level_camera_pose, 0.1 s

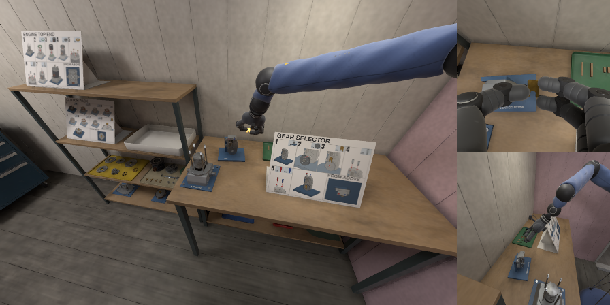R 111 433 754, -5 82 57, 99 13 -10, 10, tips 0 -18 159, 15 15 160, -15 15 160. Base. Camera 1453, 0 62 79, 100 0 0
R528608439495582557599513490010t500500500i500500500m500500500 B500500500

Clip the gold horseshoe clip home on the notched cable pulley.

R522611433499565576599508494000t500504498i500497499m500497499
